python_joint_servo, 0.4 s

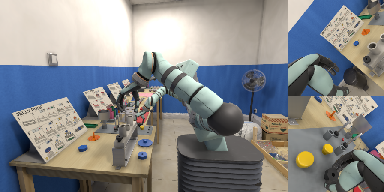R joints 94 83 -81 133 74 -72 93, 507 -199 25, 0 0 -100, 98 19 0, 29, tips 13 18 104, 17 60 105, 3 58 105. L joints 124 116 -66 113 140 -106 58, 437 387 308, 0 1 -100, -100 9 0, 40, tips 13 -13 104, 18 -65 105, 3 -65 105. Torso joints 120. Base. Camera 286 951 467, 15 -97 -18, -99 -15 -2
right.servo_j([1.649, 1.456, -1.411, 2.317, 1.288, -1.257, 1.631])
right.gripper.move(0.029)
right.move_thumb(0.013, 0.018, 0.104)
right.move_index(0.017, 0.060, 0.105)
right.move_middle(0.003, 0.058, 0.105)
left.servo_j([2.162, 2.027, -1.145, 1.970, 2.435, -1.846, 1.010])
left.gripper.move(0.040)
left.move_thumb(0.013, -0.013, 0.104)
left.move_index(0.018, -0.065, 0.105)
left.move_middle(0.003, -0.065, 0.105)
torso.move(0.120)
base.move(0.000, 0.000, 0.000)

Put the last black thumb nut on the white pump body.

right.gripper.move(0.012)
right.move_thumb(0.013, 0.025, 0.103)
right.move_index(0.017, 0.056, 0.104)
right.move_middle(0.003, 0.057, 0.104)
left.move_thumb(0.014, -0.014, 0.104)
left.move_index(0.017, -0.066, 0.105)
left.move_middle(0.004, -0.065, 0.106)
